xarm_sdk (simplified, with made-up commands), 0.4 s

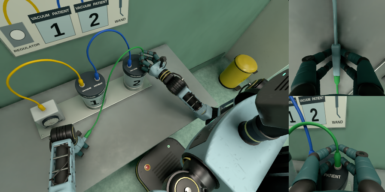R 552 -78 222, 100 1 -3, 0 -100 -3, 2, tips 18 -8 131, 19 10 131, -19 14 131, -19 -11 130. L 442 395 15, 0 0 -100, 95 32 0, 13, tips 19 13 129, 19 -16 130, -19 -15 131, -19 14 130. Base. Camera 199 343 831, 27 -40 -88, -67 -73 13
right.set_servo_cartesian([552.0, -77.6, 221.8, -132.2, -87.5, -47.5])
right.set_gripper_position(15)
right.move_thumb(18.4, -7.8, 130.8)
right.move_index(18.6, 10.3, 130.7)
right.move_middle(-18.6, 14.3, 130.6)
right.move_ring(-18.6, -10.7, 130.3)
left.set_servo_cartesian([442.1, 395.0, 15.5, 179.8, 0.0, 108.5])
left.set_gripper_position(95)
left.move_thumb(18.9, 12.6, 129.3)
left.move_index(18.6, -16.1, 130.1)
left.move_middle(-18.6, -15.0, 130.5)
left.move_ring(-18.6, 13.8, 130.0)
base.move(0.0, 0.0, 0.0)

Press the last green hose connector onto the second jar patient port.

right.set_servo_cartesian([552.1, -76.5, 222.7, -126.4, -87.5, -53.3])
right.set_gripper_position(591)
right.move_thumb(18.2, -49.5, 129.8)
right.move_index(18.6, 49.2, 129.7)
right.move_middle(-18.6, 48.5, 130.2)
right.move_ring(-18.6, -49.7, 129.9)
left.set_servo_cartesian([441.7, 395.1, 15.4, 179.8, 0.0, 108.5])
left.set_gripper_position(256)
left.move_thumb(18.0, 26.5, 129.8)
left.move_index(18.6, -29.7, 130.6)
left.move_middle(-18.6, -28.7, 131.1)
left.move_ring(-18.6, 27.7, 130.3)
base.move(0.1, -0.1, 0.0)
